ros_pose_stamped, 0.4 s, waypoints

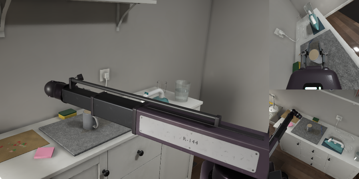R 568 -614 240, -72 -62 -31, -48 77 -42, 24. Camera 367 547 660, -2 -95 -32, -100 1 3
pose: {position: {x: 0.5680, y: -0.6136, z: 0.2404}, orientation: {x: 0.103, y: -0.802, z: 0.324, w: 0.491}}
gripper: {position: 0.0241}

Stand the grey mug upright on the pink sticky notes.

pose: {position: {x: 0.5677, y: -0.6134, z: 0.1360}, orientation: {x: 0.102, y: -0.797, z: 0.328, w: 0.496}}
